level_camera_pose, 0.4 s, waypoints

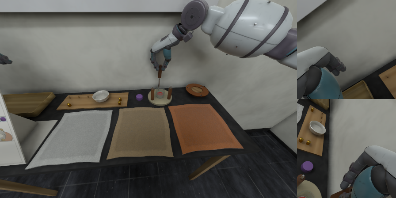R 64 236 525, 6 99 16, -93 -1 38, 9, tips 22 42 153, 30 70 154, 6 73 155. L -597 156 347, 0 100 0, 9 0 -100, 119, tips 21 13 152, 30 -130 154, 6 -130 154. Base. Head -5 42. Camera 415, 0 67 74, 100 0 0
R516559381506599516407499538009t500500500i500500500m500500500 L351539337500600500509500400119t500500500i500500500m500500500 B500500500 E500500

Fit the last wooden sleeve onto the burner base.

R516561381506599516407499538000t500510497i499495498m500495498
